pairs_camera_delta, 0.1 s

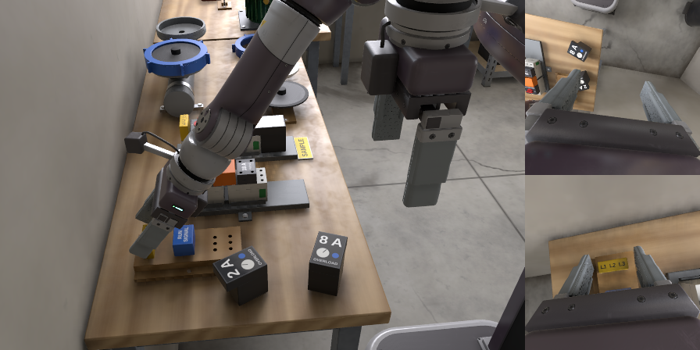R -185 89 751, -60 67 44, -8 -60 79, 65. L 135 -16 460, 3 78 62, 8 62 -78, 94. Base. Camera 590, -3 -78 -62

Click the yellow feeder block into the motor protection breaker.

R: position x=-1 y=+1 z=+0 rotation rx=-0.5 ry=+0.1 rz=-0.1 grip=-40 | L: position x=+0 y=+0 z=+0 rotation rx=+0.0 ry=+0.0 rz=-0.1 | base forward=+0 left=+0 turn_left=+0.0
